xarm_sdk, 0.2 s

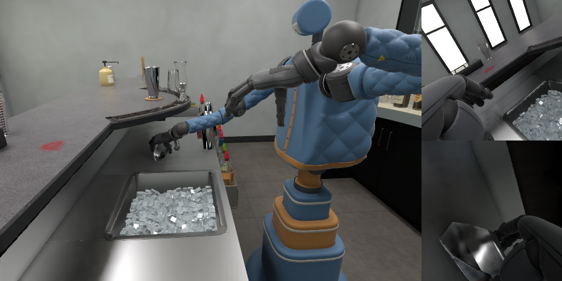R 710 -270 831, 7 -56 -82, 97 -15 19, 78, tips 17 0 123, 28 94 125, 6 96 125, -17 95 121. L 393 486 1212, 17 -29 -94, -93 27 -25, 96, tips 17 13 122, 29 -106 123, 6 -107 125, -18 -107 121. Camera 540 1063 1360, -7 -94 -34, -100 8 -1
right.set_servo_cartesian([709.7, -269.9, 830.9, 167.1, 32.4, 74.4])
right.set_gripper_position(692)
right.move_thumb(16.8, 0.1, 123.4)
right.move_index(27.9, 93.9, 124.9)
right.move_middle(5.6, 95.7, 124.9)
right.move_ring(-16.9, 94.6, 121.1)
left.set_servo_cartesian([393.3, 485.7, 1211.8, -165.0, -13.1, -109.4])
left.set_gripper_position(850)
left.move_thumb(16.9, 12.6, 122.0)
left.move_index(29.1, -106.0, 123.5)
left.move_middle(5.6, -106.9, 124.6)
left.move_ring(-18.0, -107.0, 121.0)

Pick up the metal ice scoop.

right.set_servo_cartesian([709.6, -269.8, 830.9, 167.1, 32.4, 74.4])
right.set_gripper_position(607)
right.move_thumb(16.8, 6.3, 123.4)
right.move_index(27.9, 89.8, 124.9)
right.move_middle(5.6, 90.6, 124.9)
right.move_ring(-16.9, 89.5, 121.1)
